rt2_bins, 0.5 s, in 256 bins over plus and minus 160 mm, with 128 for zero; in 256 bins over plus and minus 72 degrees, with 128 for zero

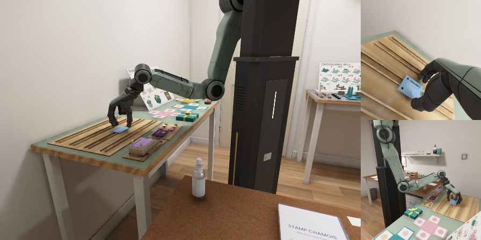R 243 514 40, 0 0 -100, 79 62 -1, 59, tips 19 17 149, 31 96 150, 9 95 150, -13 48 80. Base. Camera -705 721 342, 84 -46 -30, -49 -87 -1

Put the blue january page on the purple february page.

0 128 129 114 128 128 128 124 128 128 128 128 128 128 128 128 128 128 128 128 128 128 128
